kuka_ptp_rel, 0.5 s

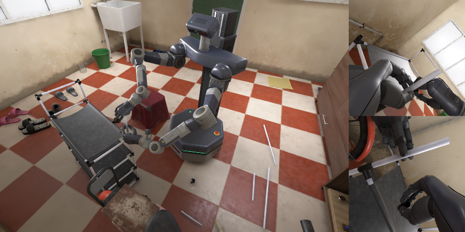R joints 18 99 -113 85 31 -55 59, 658 -70 627, 50 -37 -79, 81 52 27, 7, tips 15 34 124, 23 55 125, 5 58 125, -10 43 56, -22 42 51. L joints 27 82 -125 46 44 56 143, 652 46 656, -21 -98 0, -98 21 1, 7, tips 15 -34 124, 24 -56 125, 6 -57 125, -10 -43 56, -22 -42 51. Torso joints 210. Base. Camera 857 785 1392, -45 -59 -67, -80 59 1

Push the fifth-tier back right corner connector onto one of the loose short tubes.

R: PTP_REL {A1 -0.01, A2 -0.01, A3 0.00, A4 -0.05, A5 0.03, A6 0.03, A7 -0.04}
R: GRIP(0.0)
R: SET_thumb({thumb_x -1.3, thumb_y -0.7, thumb_z -0.1})
L: PTP_REL {A1 -0.30, A2 -0.66, A3 -0.03, A4 -0.91, A5 -0.20, A6 0.41, A7 -0.01}
L: GRIP(0.0)
